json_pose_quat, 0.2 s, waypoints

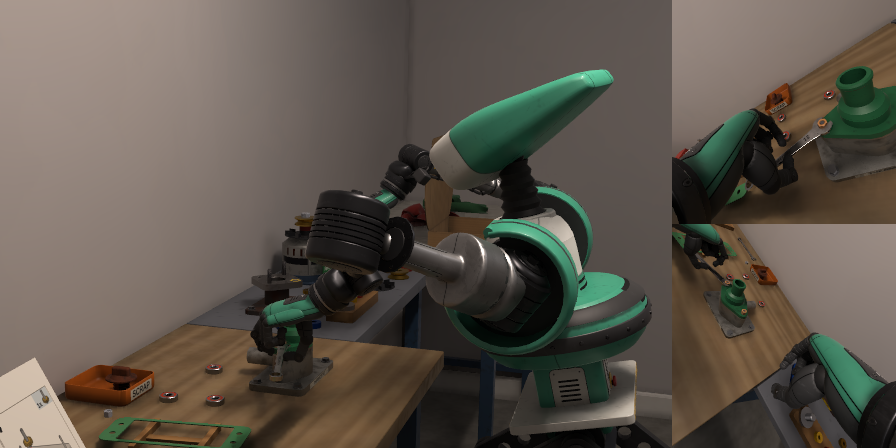R 420 -246 185, -1 2 -100, 86 51 0, 14, tips 15 26 124, 16 67 125, 7 43 74, -10 40 66, -21 39 60. L 472 128 75, 23 -2 -97, -96 -16 -23, 8, tips 19 -28 109, 19 -58 108, 7 -45 62, -10 -43 56, -22 -42 51. Base. Camera -96 1555 575, 30 -94 -17, -95 -31 1
{"right": {"position": [0.420, -0.246, 0.185], "rotation": [0.009, -0.495, -0.869, -0.007], "gripper": 0.014, "thumb": [0.015, 0.026, 0.124], "index": [0.016, 0.067, 0.125], "middle": [0.007, 0.043, 0.074], "ring": [-0.010, 0.040, 0.066], "little": [-0.021, 0.039, 0.060]}, "left": {"position": [0.472, 0.128, 0.075], "rotation": [0.069, -0.757, 0.643, -0.095], "gripper": 0.008, "thumb": [0.019, -0.028, 0.109], "index": [0.019, -0.058, 0.108], "middle": [0.007, -0.045, 0.062], "ring": [-0.010, -0.043, 0.056], "little": [-0.022, -0.042, 0.051]}, "base": [0.000, 0.000, 0.000]}

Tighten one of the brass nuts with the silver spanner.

{"right": {"position": [0.421, -0.246, 0.184], "rotation": [0.009, -0.501, -0.865, -0.004], "gripper": 0.015, "thumb": [0.014, 0.026, 0.124], "index": [0.015, 0.067, 0.125], "little": [-0.021, 0.039, 0.059]}, "left": {"position": [0.497, 0.130, 0.076], "rotation": [0.061, -0.654, 0.745, -0.112], "gripper": 0.009, "thumb": [0.018, -0.029, 0.106], "index": [0.019, -0.059, 0.108], "middle": [0.007, -0.045, 0.063], "ring": [-0.011, -0.043, 0.055], "little": [-0.021, -0.041, 0.052]}, "base": [0.000, 0.001, 0.000]}
